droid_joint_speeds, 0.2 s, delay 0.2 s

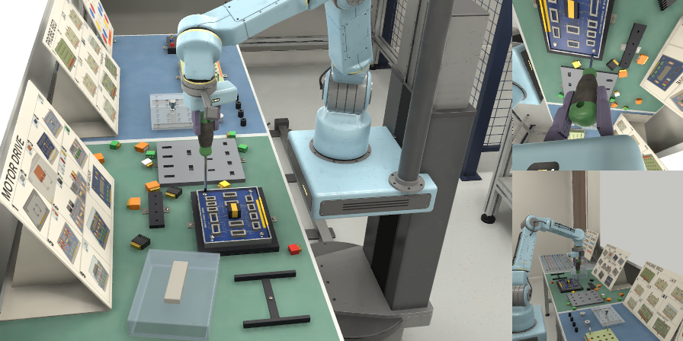R joints -71 29 -52 96 -1 80 59, 463 273 193, 1 -3 -100, 93 37 0, 31. Torso joints 420. Base. Camera 562 1447 852, -16 -83 -54, -99 16 4

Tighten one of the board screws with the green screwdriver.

[0.00, 0.00, 0.00, 0.00, 0.00, 0.00, 0.00, 0.99, 0.000, 0.000, 0.000, 0.00]
